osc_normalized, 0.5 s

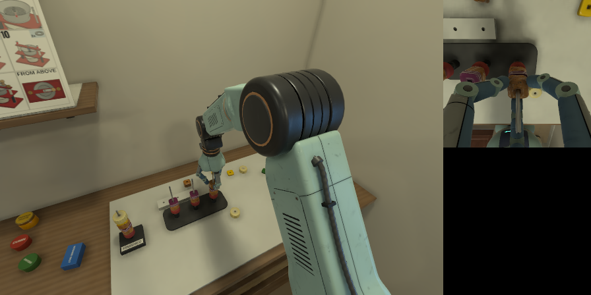R 510 -14 142, 0 0 -100, -50 -87 0, 29, tips 0 -21 146, 20 12 147, -20 11 146. Base. Camera 47 172 695, 71 -35 -61, -44 -90 0

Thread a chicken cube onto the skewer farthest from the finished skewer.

[0.001, 0.000, 0.007, 0.000, 0.000, 0.000, 0.53, 0.000, -0.074, 0.024, 0.081, 0.059, 0.028, -0.078, 0.044, 0.029, 0.000, 0.000, 0.000]
